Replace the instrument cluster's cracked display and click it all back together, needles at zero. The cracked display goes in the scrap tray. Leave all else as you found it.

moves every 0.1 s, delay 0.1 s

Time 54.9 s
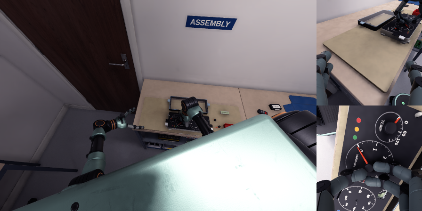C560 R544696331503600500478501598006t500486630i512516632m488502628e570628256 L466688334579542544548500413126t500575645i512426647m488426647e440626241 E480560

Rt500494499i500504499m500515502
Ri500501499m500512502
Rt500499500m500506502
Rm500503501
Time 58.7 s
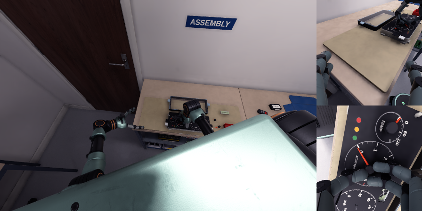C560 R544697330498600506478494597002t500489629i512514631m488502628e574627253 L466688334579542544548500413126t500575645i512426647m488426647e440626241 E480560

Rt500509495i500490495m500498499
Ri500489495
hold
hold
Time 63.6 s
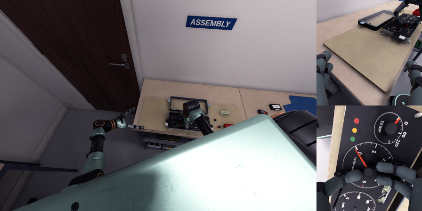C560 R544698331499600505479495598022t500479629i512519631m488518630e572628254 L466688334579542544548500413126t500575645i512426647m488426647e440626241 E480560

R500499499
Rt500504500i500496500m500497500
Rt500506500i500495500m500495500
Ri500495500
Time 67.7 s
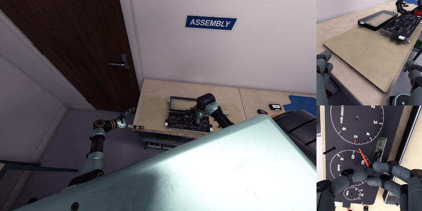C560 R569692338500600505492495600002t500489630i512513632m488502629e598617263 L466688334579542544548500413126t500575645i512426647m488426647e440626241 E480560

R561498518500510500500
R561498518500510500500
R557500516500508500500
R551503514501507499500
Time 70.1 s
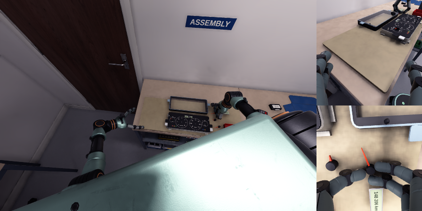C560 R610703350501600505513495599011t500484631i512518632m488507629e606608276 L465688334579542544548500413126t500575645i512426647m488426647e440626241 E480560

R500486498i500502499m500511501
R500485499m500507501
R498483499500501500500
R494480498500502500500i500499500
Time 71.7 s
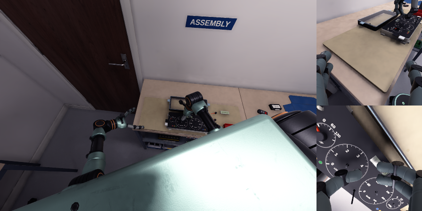C560 R543692336504600503574495567022t500480629i512519631m488519631e569629260 L466688334579542544548500413126t500575645i512426647m488426647e440626241 E480560

R455500490500514500500
R467503492500510500500
R480504495500506500500
R491503497
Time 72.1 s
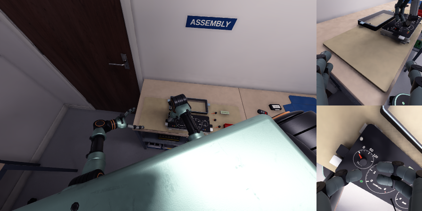C560 R528693334505600502584495554022t500480629i512519631m488519631e553630257 L466688334579542544548500413126t500575645i512426647m488426647e440626241 E480560

hold
hold
hold
hold
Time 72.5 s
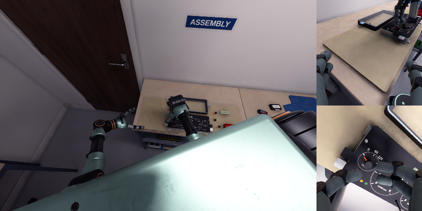C560 R527693333505600502584495554022t500480629i512519631m488519631e552630257 L466688334579542544548500413126t500575645i512426647m488426647e440626241 E480560

hold
R500504499
R499509498501500500500
R500511499
R500510499
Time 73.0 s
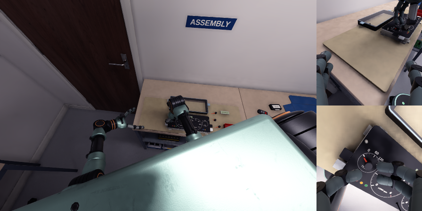C560 R527696333505600503584495554022t500480629i512519631m488519631e551630257 L466688334579542544548500413126t500575645i512426647m488426647e440626241 E480560

R500505499
R500501499
hold
hold
Rt500505500i500495500m500495500
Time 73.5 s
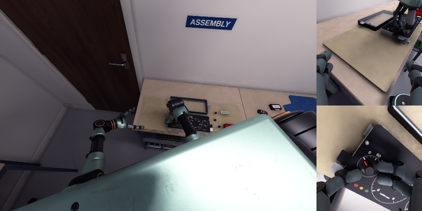C560 R527698333505600503584495554022t500480629i512519631m488519631e552630257 L466688334579542544548500413126t500575645i512426647m488426647e440626241 E480560

hold
Ri500495500m500495500
Rt500503500i500495500m500495500
Rt500503500i500495500m500495500
Rt500503500i500500499m500495500
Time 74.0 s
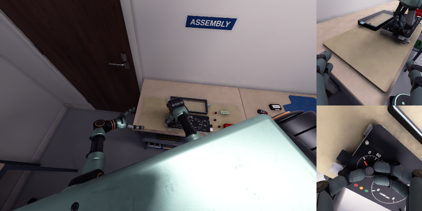C560 R527698333505600503584495554011t500485630i512514631m488513631e552630257 L466688334579542544548500413126t500575645i512426647m488426647e440626241 E480560

Rt500504500m500495500
Rt500498500m500495500
Rt500500499i500499500m500500499
Rt500503497i500495498m500498498
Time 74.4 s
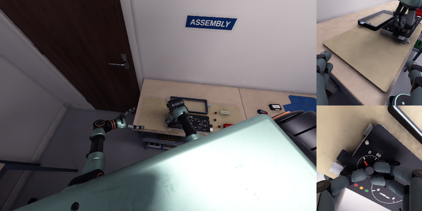C560 R527698333505600503584495554007t500487630i512515631m488507631e552630257 L466688334579542544548500413126t500575645i512426647m488426647e440626241 E480560

Rt500509495i500492496m500495496
Rt500506497i500494497m500496498
Rt500505498i500495498m500498500
Rt500504498
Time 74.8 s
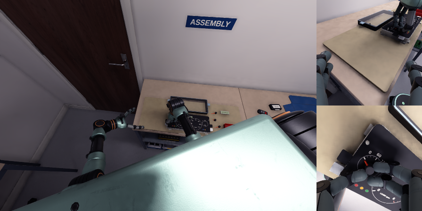C560 R527698333505600503584495554004t500488629i512514631m488504629e552630257 L466688334579542544548500413126t500575645i512426647m488426647e440626241 E480560

R500498499
R499497499t500505498i500494498
R498496499t500505497i500493497
R498496499501500500500t500506497i500492497m500499499
R497496499503500499500t500506496i500491496m500498499
R497495499503500498500t500507495i500490494m500497498
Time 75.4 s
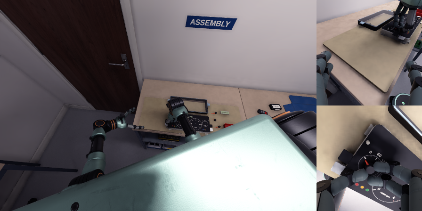C560 R527697333505600503584494554003t500489629i512515632m488504629e550630256 L466688334579542544548500413126t500575645i512426647m488426647e440626241 E480560

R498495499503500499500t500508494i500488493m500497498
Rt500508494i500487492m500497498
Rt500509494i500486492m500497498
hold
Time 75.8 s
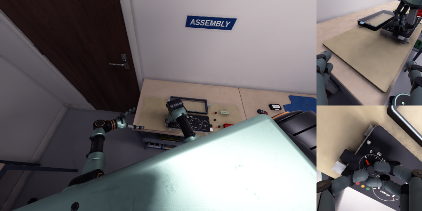C560 R527696333506600507584491553001t500490629i512515632m488501627e550630255 L466688334579542544548500413126t500575645i512426647m488426647e440626241 E480560

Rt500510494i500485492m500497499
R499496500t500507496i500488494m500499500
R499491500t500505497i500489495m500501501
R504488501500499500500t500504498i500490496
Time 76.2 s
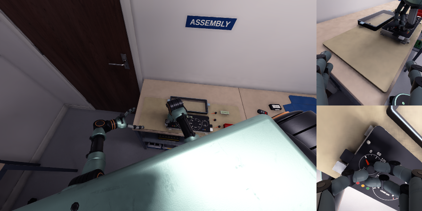C560 R526695333506600507584491553001t500490629i512515632m488500627e549630255 L466688334579542544548500413126t500575645i512426647m488426647e440626241 E480560

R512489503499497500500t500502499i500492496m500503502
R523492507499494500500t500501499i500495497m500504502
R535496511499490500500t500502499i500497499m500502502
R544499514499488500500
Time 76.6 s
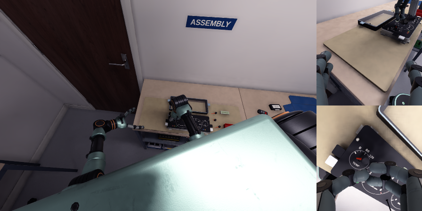C560 R536691337506600506579492561000t500491629i512508629m488504629e560630258 L466688334579542544548500413126t500575645i512426647m488426647e440626241 E480560

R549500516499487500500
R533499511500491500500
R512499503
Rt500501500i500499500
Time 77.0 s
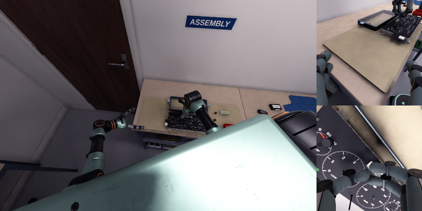C560 R549692341505600506571492570000t500492628i512508630m488504630e573627263 L465688334579542544548500413126t500575645i512426647m488426647e439626240 E480560

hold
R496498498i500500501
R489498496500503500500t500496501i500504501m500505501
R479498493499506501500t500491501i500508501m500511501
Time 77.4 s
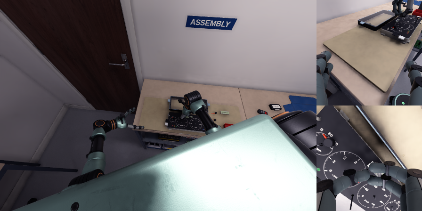C560 R548691341505600506571492570000t500492628i512508630m488504630e574627263 L466688334579542544548500413126t500575645i512426647m488426647e440626241 E480560

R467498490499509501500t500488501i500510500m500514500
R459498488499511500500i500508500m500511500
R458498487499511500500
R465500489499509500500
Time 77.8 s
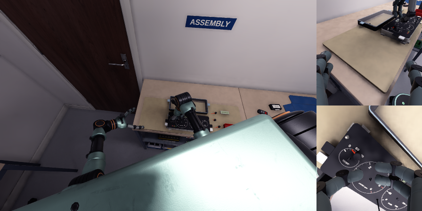C560 R531691336505600504581494558020t500481630i512518630m488518630e556630259 L466688334579542544548500413126t500575645i512426647m488426647e440626241 E480560

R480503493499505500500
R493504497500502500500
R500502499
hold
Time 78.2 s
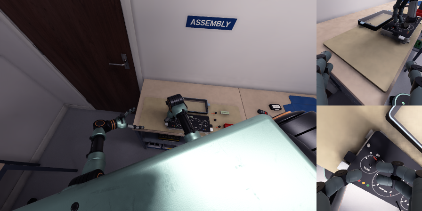C560 R526692334505600503584494554022t500480630i512519631m488519631e550630258 L466688334579542544548500413126t500575645i512426647m488426647e440626241 E480560

hold
hold
R501500500500495500500
R502500501500489500500
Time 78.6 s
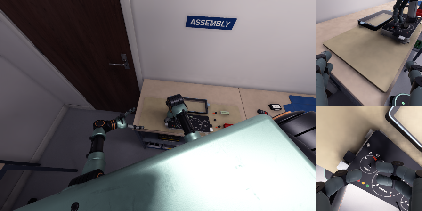C560 R526693335505600503583494556022t500480630i512519631m488519631e550630258 L466688334579542544548500413126t500575645i512426647m488426647e440626241 E480560

R504500502500482501500
R506500503499475501500
R507500503499469500500
R506500503500467500500
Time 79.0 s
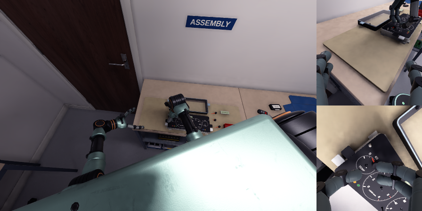C560 R528693336503600503563495578022t500480630i512519631m488519631e552630259 L466688334579542544548500413126t500575645i512426647m488426647e440626241 E480560

R506501503500469501500
R505501503501471501500
R504500503501479500500
R503499501500486500500
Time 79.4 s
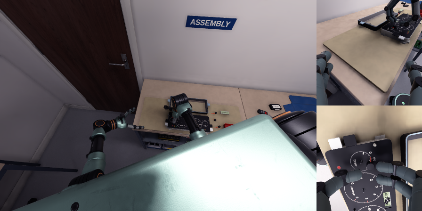C560 R530694338501600505520495598022t500480630i512519631m488519631e557630260 L466688334579542544548500413126t500575645i512426647m488426647e440626241 E480560

R501499500500493500500
hold
hold
hold
R500503499t500506500i500495500m500495500
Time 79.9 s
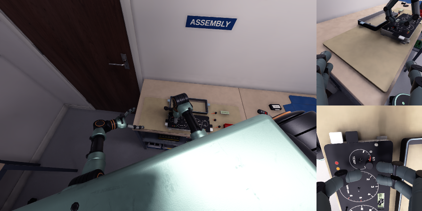C560 R530694338500600505514495599022t500480630i512519631m488519631e557630260 L466688334579542544548500413126t500575645i512426647m488426647e440626241 E480560

R500507499
R500508500t500506500i500495500m500495500
R501507499i500495500m500495500
R501505499501499500500t500503500i500495500m500495500
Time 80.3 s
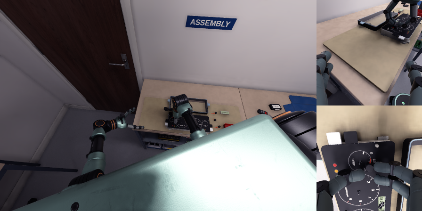C560 R530697338500600505514495599011t500486630i512514631m488514631e557630261 L466688334579542544548500413126t500575645i512426647m488426647e440626241 E480560

Rt500503500i500498500m500495500
R500501499t500498500i500501500m500495500
R500501499m500495500
Rt500500499i500499500m500500499
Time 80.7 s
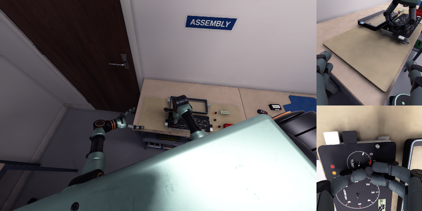C560 R530698339500600506513494599008t500486630i512513631m488508631e557630261 L466688334579542544548500413126t500575645i512426647m488426647e440626241 E480560

Rt500504498i500497499m500500499
Rt500505498i500496499m500500499
hold
hold
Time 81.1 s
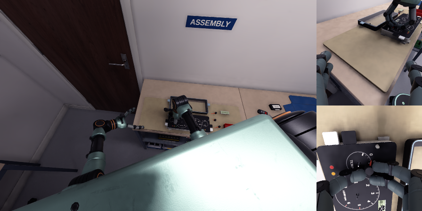C560 R530698338500600505513494599006t500487629i512513631m488507630e557630260 L466688334579542544548500413126t500575645i512426647m488426647e440626241 E480560

R500493499i500496498m500499500
R501487499
R504484500t500502499
R509485502
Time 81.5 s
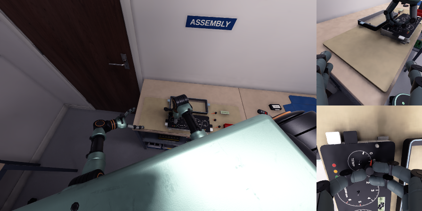C560 R531695338500600506513494599005t500487629i512513631m488506630e558630260 L466688334579542544548500413126t500575645i512426647m488426647e440626241 E480560

R520491505
R531497508
R542499512
R550499515
